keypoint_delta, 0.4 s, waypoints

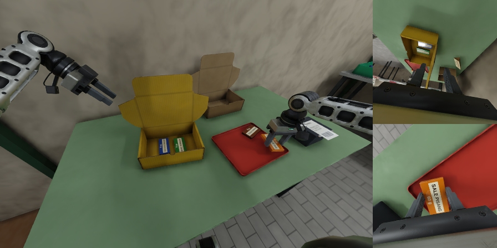R 384 422 354, 1 100 0, -100 1 -5, 52. L -283 232 410, 61 79 9, -19 4 98, 44. Base. Head -12 41. Camera 1252, 0 66 75, 100 0 0

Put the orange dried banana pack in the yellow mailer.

R416444512496501501506501498 L500500500 B500500500 E499500
